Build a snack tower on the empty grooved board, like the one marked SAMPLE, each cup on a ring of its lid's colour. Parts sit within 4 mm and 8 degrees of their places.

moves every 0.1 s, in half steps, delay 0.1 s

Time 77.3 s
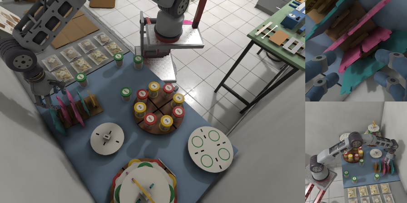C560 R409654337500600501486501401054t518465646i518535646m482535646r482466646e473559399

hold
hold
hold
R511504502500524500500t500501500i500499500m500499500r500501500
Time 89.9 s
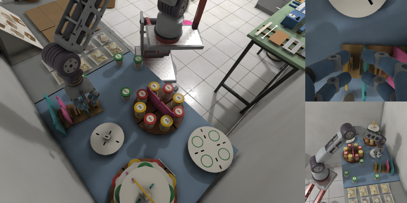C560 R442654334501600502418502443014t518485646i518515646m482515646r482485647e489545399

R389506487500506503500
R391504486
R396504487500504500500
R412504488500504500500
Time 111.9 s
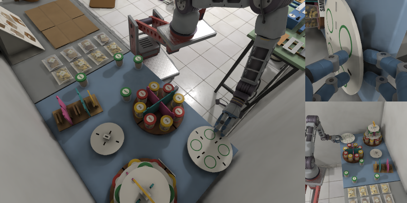C560 R594683313450549429528587540019t518482646i518517646m482518647r482482647e607565392

R520502481502534500500i500501501m500499500
R519500479502534500500i500499500
R518500479501532498500
R513500485500524498500
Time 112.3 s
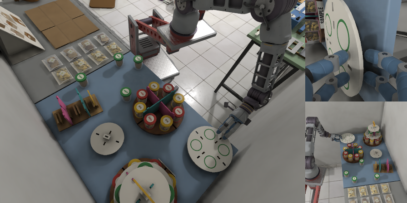C560 R597683309435550442536587534021t518482646i518519647m482518647r482482647e612572390

R506500492
hold
hold
hold
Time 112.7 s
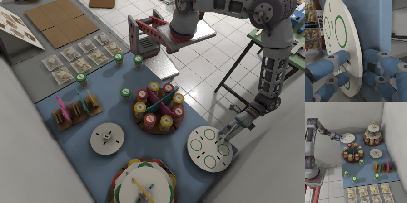C560 R599683308430550449540587529020t518482646i518518647m482518647r482482647e613576389

Rt500503500i500497500m500496500r500504500
Rt500504500i500495500m500495500r500505500
Rt500504500i500495500m500495500r500505500
Rt500504501i500495500m500495500r500506500
Rt500504501i500495500m500495500r500506500
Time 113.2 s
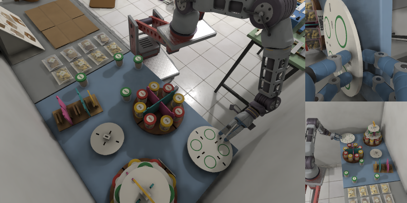C560 R599683308430550449540587529013t518486646i518515647m482514647r482486647e613576389

Rt500505500i500495500m500494500r500506500
Rt500506500i500499500m500499500r500501500
Rt500513494i500482491m500480490r500519490
Rt500524485i500465477m500464476r500535476
Rt500532476i500454463m500453462r500544464
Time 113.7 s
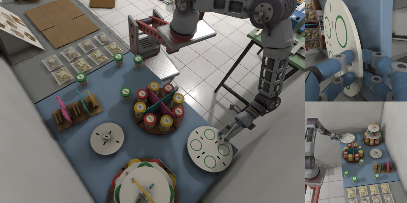C560 R599683308430550449540587529004t518492647i518511647m482511647r482492646e613576389

R500500500498500507500t500530478i500455464r500543465
R500498502490500517500t500528481r500543466
R501496504483502525500
R500496502480500528500i500456466m500455464
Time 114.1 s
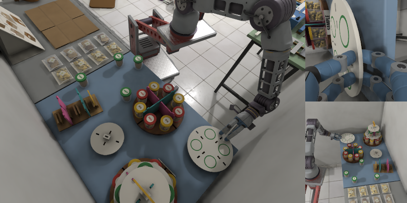C560 R599682308426541446533591525000t518494645i518510646m482509646r482493645e615579389

R502494501478500528500
R502494501479500530500i500458467m500457466
R502494501479500530500
R500494500477500531500t501530480i500459469m500459468
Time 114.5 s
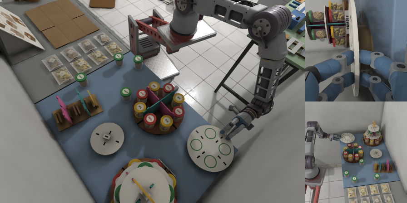C560 R599680308420517442513599511000t518493645i518508644m482507645r482492646e619589388

R500484500482500525500i500460471m500459469r500543465
R500470502t500531479i500461472m500460471
R497444505
R491422506t500531478i500462473m500462472r500545463
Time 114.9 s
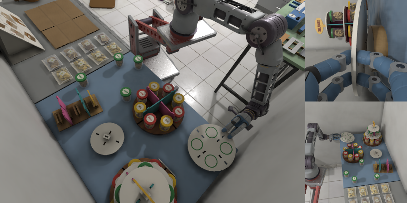C560 R599675308419500441500600501000t518492646i518506643m482506644r482491646e621596387

R479410515498500500500
R466408529499500502500
R451420543499498502500
R435438553499498502500
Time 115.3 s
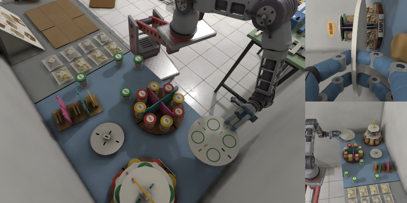C560 R594657312420500441499600500000t518492646i518506643m482506644r482491646e617579391

R425460562497500503500
R420476567497500503500
R418486570497498505500t500532477i500463474m500462473r500545462
R416490570
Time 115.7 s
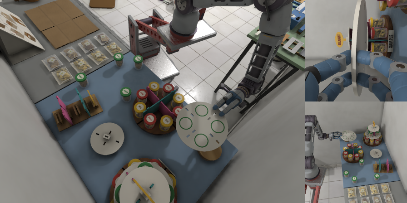C560 R579649325421498439498600499000t518492646i518506643m482506644r482491646e611564394

R416492570497500503500
R416490570497500503500
R416492570
R416492570499498504500
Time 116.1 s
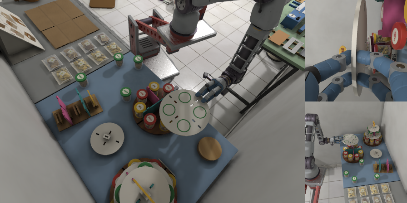C560 R562647340422496438496600497000t518492646i518506643m482506644r482491646e603557395

R418496570497498505500
R418502568i500463475m500462474r500545461
R432514558497500503500
R452526541
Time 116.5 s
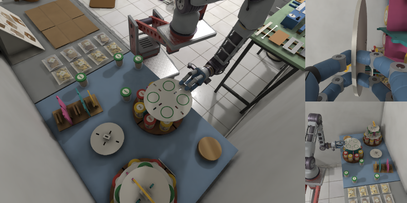C560 R545647354423494437495600496000t518492646i518506643m482506644r482492646e595556392

R474528521
R488516509
hold
Rt500532476i500464476m500463475r500546460
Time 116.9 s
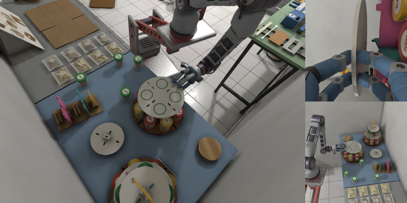C560 R540651358423493437494600496000t518492646i518506643m482506644r482492646e592561387

hold
R501502498500500502500
R501508498
R501514498
R500516498499500502500
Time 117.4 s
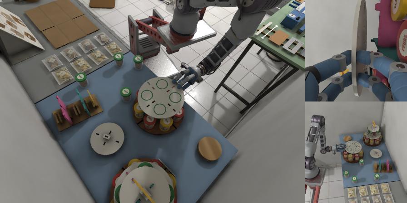C560 R540652358423492437494600496000t518492646i518507643m482506644r482492646e593562387

R500514498
R500506498500500502500
hold
hold
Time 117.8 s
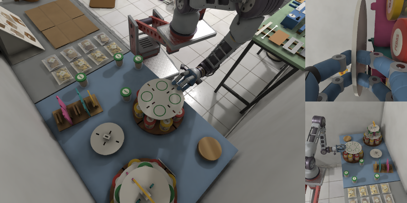C560 R540655357423492437493600496000t518492646i518507643m482506644r482492646e593566385

Rt500533476i500464477m500464476r500546459
R500502502
R500508502
R500510502502500500500
R500508500505500495500
R500506500508500490500
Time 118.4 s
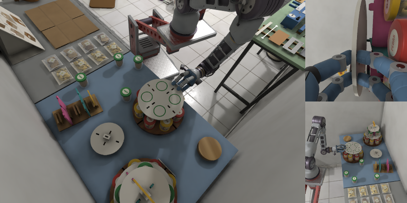C560 R540656358423492437493600497000t518492646i518507643m482506644r482492646e593567384

R500506500511500487500
R502506500513500485500
R502504500513500485500
R500504500516500480500
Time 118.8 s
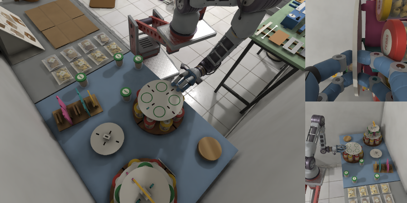C560 R540658358423503436501600504000t518492646i518507644m482507644r482492646e592561388

R500504500522502474500
R500502498525502469500
R500502498525500469500i500462474m500461473r500545459
R498502500520500474500
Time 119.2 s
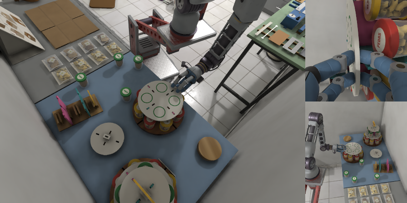C560 R540659358425525439518597517000t518493645i518509645m482508645r482493645e588548395

R500502500513500485500i500460472m500459471r500544460
hold
Rt500530478i500459471m500457469r500543461
hold
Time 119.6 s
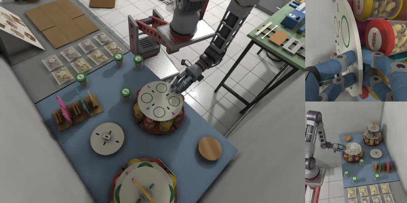C560 R540660358428539442529592526000t518494644i518510646m482510647r482494645e583541401

R500500500505500495500t500518490i500474487m500473486r500528482
R498498499513500485500t500502499i500497499m500497499r500503499
R498496499518500479500t500499500i500499500m500501500r500499500
R500494500516500480500i500500499
R502496501511500487500t500499500i500499499m500499499r500499500
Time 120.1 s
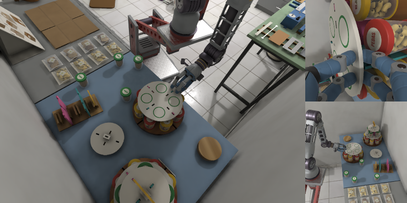C560 R540660358432548445536588532003t518493645i518512647m482512648r482493645e579535406

R505498505i500499499m500499499
R510500508t500498500i500500499m500500499r500498500
R515500513
R523498517i500500499m500500499
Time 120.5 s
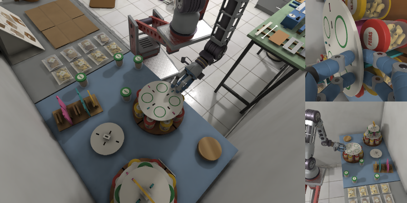C560 R541659358435555448541584536006t518491645i518513647m482513648r482491645e578532410

R531496525
R531496525r500499500
R518498516t500498501m500501500r500498501
Rt500497501i500501500r500497501
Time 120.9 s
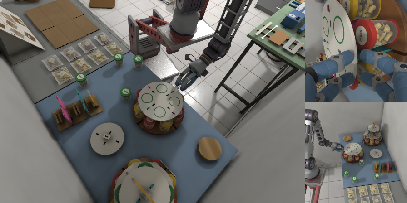C560 R547659363435555447541584536007t518490645i518513646m482513646r482490645e582531412

Rt500497501r500497501
Rt500498501
R500486500t500495501i500503500m500503500r500495500
R500454500t500492500i500507500m500507500r500492500
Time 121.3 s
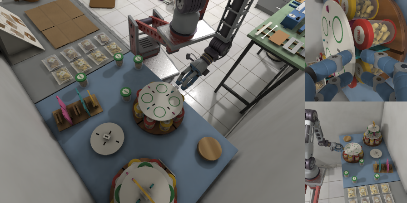C560 R547659364435555448541584536012t518487646i518514646m482514647r482487646e583531413

R498420500500500498500t500490500i500510500m500510500r500490500
R494400500501500498500t500489500i500511500m500511500r500489500
R481394498505500495500t500489500i500511500m500511500r500489500
R460400497509502487500t500489500i500512500m500512500r500488500
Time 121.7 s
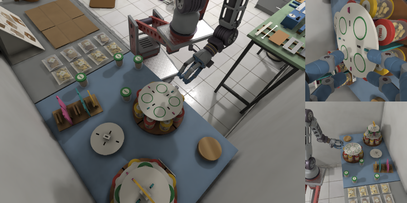C560 R547642364435556448542583537035t518474646i518525646m482525647r482475646e577521428

R437424497515502478500
R419464495520502472500
R408502494521500470500
R403528493523500469500
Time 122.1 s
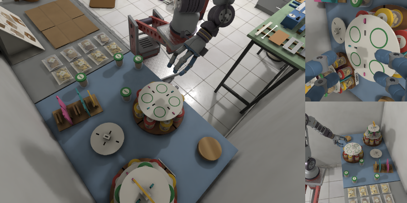C560 R533630363445571456555570545053t518466646i518534646m482534647r482466646e564512450

R406538494521502470500
R414540493520502472500
R420538493518502475500
R422536494519500477500
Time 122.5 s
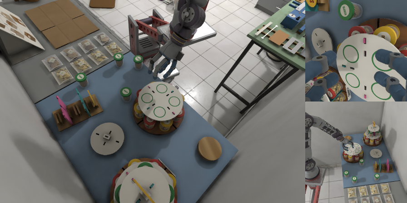C560 R515638362461587469569550553054t518465646i518535646m482535647r482465646e555513445

R422536494519500477500
R420540495520500474500
R412546493522502472500
R408554494523502469500
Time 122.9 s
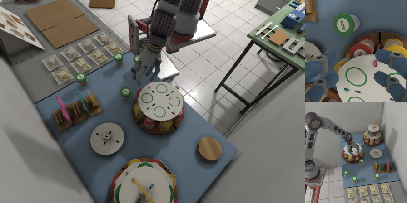C560 R499647362478596482576528558054t518465646i518535646m482535647r482465646e544518435

R408562494523502469500
R420566495520502474500
R443564496514500482500
R468550498508500492500
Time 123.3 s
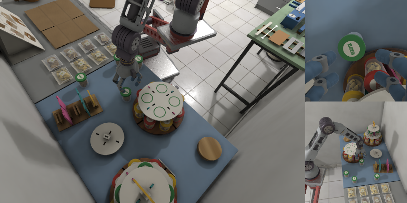C560 R482660361498600498581503559054t518465646i518535646m482535647r482465646e525530421

R487526499503500497500
hold
R500500500
hold
R500508500
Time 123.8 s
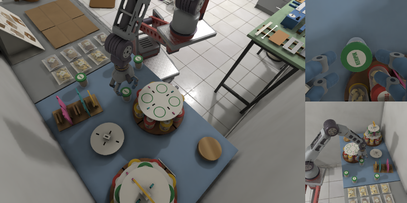C560 R479665361500600500581500559054t518465646i518535646m482535647r482465646e520536416

R500524500
R500538500
R500540502
R500530500
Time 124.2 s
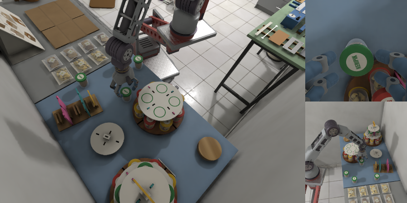C560 R479669361500600500581500559054t518465646i518535646m482535647r482465646e518538415

R500516500
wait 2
Rt500501500i500499500m500499500r500501500
Rt500504500i500496500m500495500r500505500
Rt500505500
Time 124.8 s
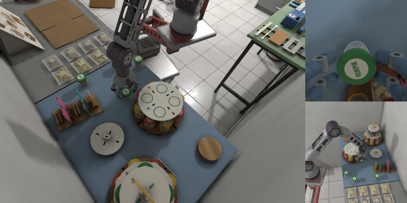C560 R479673361500600500581500559054t518465646i518535646m482535647r482465646e517540413

Rt500505500i500496500m500495500r500505500
Rt500505500i500496500m500495500r500505500
Rt501500500i500496500m500499500r500505500
Ri500500501r500501500
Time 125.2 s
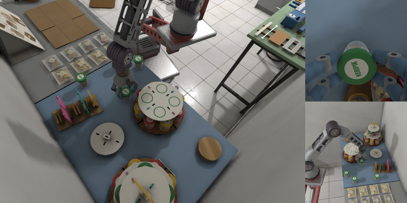C560 R479673361500600500581500559045t518470646i518531646m482531647r482470646e517540413

Rt500504499i500495499m500493498r500505499
Rt500509498i500489497m500487497r500511497
Rt500511498i500484496m500483496r500516496
R500498500i500486497
R500480500m500485496
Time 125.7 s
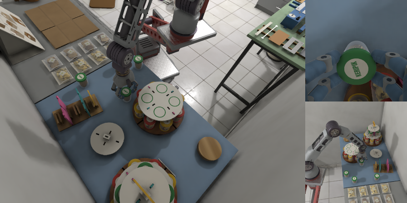C560 R479673361500600500581500559041t519472646i518529646m482529646r482472646e517540413

R502458500r500515496
R504430499t499510497
R509410496500502500500
R520400489500506500500
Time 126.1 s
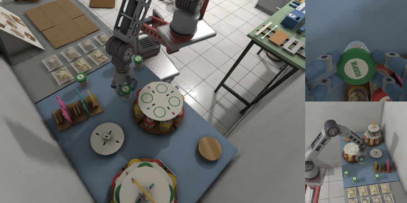C560 R479665361500600500581500559040t519472646i518528646m482528646r482472646e520536416

R534402479500508500500
R552414469500512500500
R567428461500516500500
R577448454500520498500
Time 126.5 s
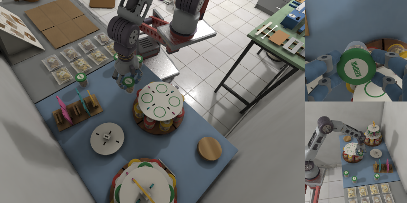C560 R486645357499600500584501554040t518472646i518528646m482528646r482472646e529528423

R581464451500520498500
R571478456500518498500
R557484465500514500500
R533492482500508500500
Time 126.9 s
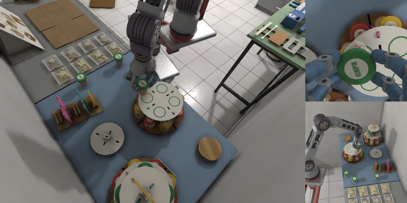C560 R502637348499600500591501542040t518472646i518528646m482528646r482472646e537526422

hold
R502500500
R500500500
hold
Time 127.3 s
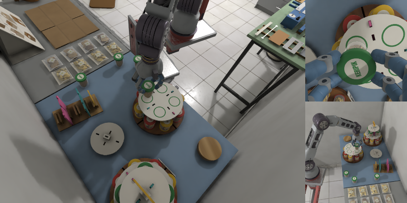C560 R506636345499600500592501539040t518472646i518528646m482528646r482472646e539526421

R498514500
R498528500
R499532502
R500526502
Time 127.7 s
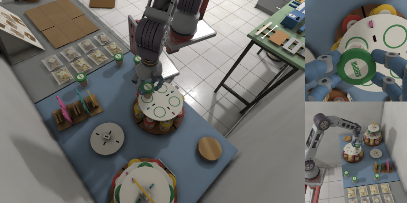C560 R505639345499600500592501539040t518472646i518528646m482528646r482472646e538526420

R500522500
R500518498
hold
hold
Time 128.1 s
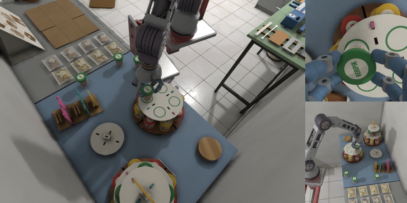C560 R506644345499600500592501539040t518472646i518528646m482528646r482472646e538528418

hold
Rt500508498i500489497m500488497r500512497
Rt500503499i500496499m500495499r500505499
Rt500499500i500501500m500501500r500499500
hold
Rt500499500r500499500
Ri500501500m500501500
Rt500498500i500503500m500502500r500498500
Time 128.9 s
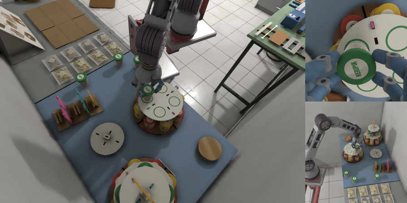C560 R506644345499600500592501539044t519470646i518530646m482530646r482470646e538528418

Rt500494500i500506500m500505500r500494500
Rm500505500
Rt500497500i500502500m500503500r500496500
R500498502r500499500
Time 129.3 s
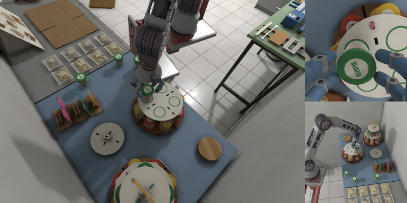C560 R506644345499600500592501539054t519465646i518535646m482535646r482465646e538528418

R500476502
R500452508
R492458543
R485486582500502500500
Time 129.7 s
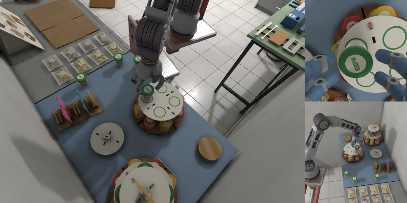C560 R505638347499600499592501539054t519465646i518535646m482535646r482465646e538526421

R481516606
R481536606
R481546606502502500500
R481546606
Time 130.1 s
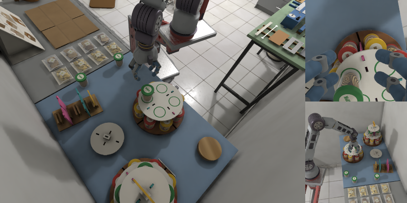C560 R502641368499600499592501538054t519465646i518535646m482535646r482465646e539520432

R481548606
R481548606
R483548605502502500500
R483546605
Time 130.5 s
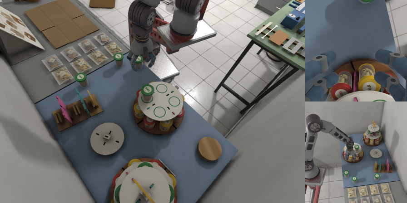C560 R498651390500600499593500538054t519465646i518535646m482535646r482465646e537518440

R480548604
R480546604500502502500
R483542591
R489532571
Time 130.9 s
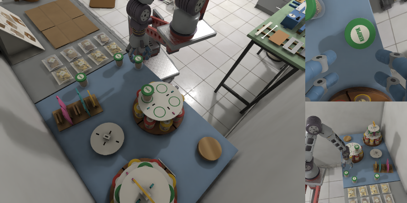C560 R494661411500600499593500536054t519465646i518535646m482535646r482465646e532517445

R494520541
hold
R499500502
hold
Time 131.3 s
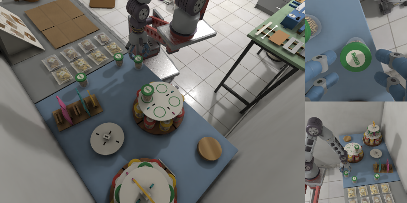C560 R493664418500600499593500536054t519465646i518535646m482535646r482465646e529518447

R500502500
R500516498
R500532498
R500540498
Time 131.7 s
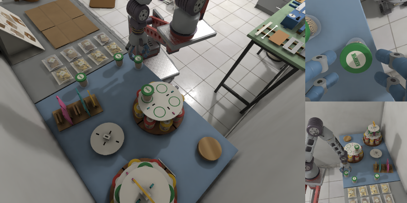C560 R493666418500600500593500536054t519465646i518535646m482535646r482465646e528518446

R500538500
R500524500
hold
hold
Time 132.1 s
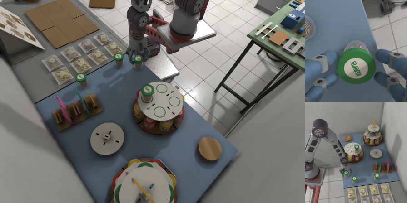C560 R493673418500600500593500536054t519465646i518535646m482535646r482465646e522522441

R500500500t500501500i500499500m500499500r500501500
Rt500505500i500496500m500495500r500505500
Ri500495500
Rt500505500m500495500r500505500
Rt500505500i500495500m500495500r500505500
Rm500495500r500505500
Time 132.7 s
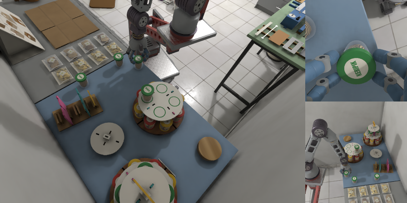C560 R493673418500600500593500536045t519470646i518531646m482531646r482469646e522522441

Rt500499500i500501500m500501500r500501500
Rt500504499i500495499m500494499r500505499
Rt500508498i500488497m500488497r500511497
Rt500512497i500484496m500483496r500515496
R500498500m500485496
R500480500
R500460500
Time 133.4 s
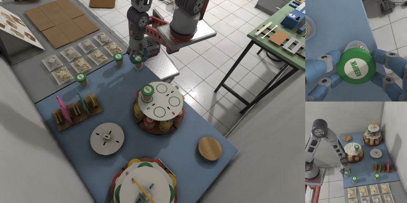C560 R493673418500600500593500536040t519472646i518529646m482528646r482472646e522522441

R507438486
R517424467
R528424446500502500500
R537432431
